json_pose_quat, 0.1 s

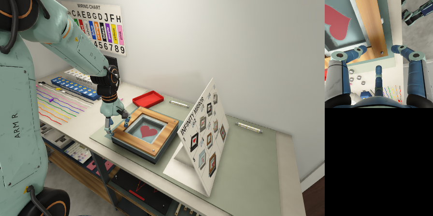R 362 -88 952, -1 -1 -100, -22 98 -1, 65, tips 0 -40 147, 35 20 147, -35 20 147. Base. Camera -147 -245 1445, 79 -8 -61, -7 -100 3
{"arm": {"position": [0.362, -0.088, 0.952], "rotation": [0.006, 0.110, -0.994, 0.004], "gripper": 0.065, "thumb": [0.000, -0.040, 0.147], "index": [0.035, 0.020, 0.147], "middle": [-0.035, 0.020, 0.147]}, "base": [0.000, 0.000, 0.000]}

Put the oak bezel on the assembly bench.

{"arm": {"position": [0.362, -0.088, 0.951], "rotation": [0.006, 0.109, -0.994, 0.004], "thumb": [0.000, -0.041, 0.147], "index": [0.036, 0.020, 0.147]}}
